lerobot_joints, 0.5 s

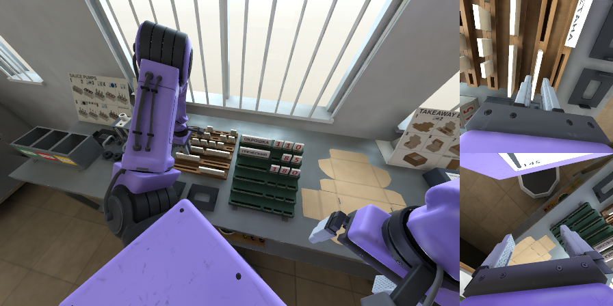R joints 128 40 96 131 95 114 -124, 258 -75 381, 0 0 -100, 0 100 0, 94. L joints 138 20 -45 110 44 -36 53, 322 551 97, 0 -1 -100, -86 -51 1, 22. Torso joints 783. Base. Head 43 51. Camera 105 52 693, 46 43 -78, 68 -73 0
{"right_j1.pos": 128.4, "right_j2.pos": 39.9, "right_j3.pos": 96.3, "right_j4.pos": 130.5, "right_j5.pos": 95.0, "right_j6.pos": 114.0, "right_j7.pos": -124.0, "right_grip.pos": 100, "left_j1.pos": 137.7, "left_j2.pos": 20.5, "left_j3.pos": -45.2, "left_j4.pos": 110.2, "left_j5.pos": 44.2, "left_j6.pos": -36.5, "left_j7.pos": 53.0, "left_grip.pos": 23, "t1.pos": 783.0, "forward.pos": 0.0, "left.pos": 0.0, "turn_left.pos": 0.0, "pan.pos": 43.1, "tilt.pos": 51.1}

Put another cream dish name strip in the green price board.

{"right_j1.pos": 128.4, "right_j2.pos": 39.8, "right_j3.pos": 96.3, "right_j4.pos": 130.5, "right_j5.pos": 95.0, "right_j6.pos": 114.0, "right_j7.pos": -124.0, "right_grip.pos": 100, "left_j1.pos": 136.3, "left_j2.pos": 21.7, "left_j3.pos": -44.3, "left_j4.pos": 109.4, "left_j5.pos": 44.3, "left_j6.pos": -35.2, "left_j7.pos": 52.5, "left_grip.pos": 23, "t1.pos": 783.0, "forward.pos": 0.0, "left.pos": 0.0, "turn_left.pos": 0.0, "pan.pos": 43.1, "tilt.pos": 51.1}
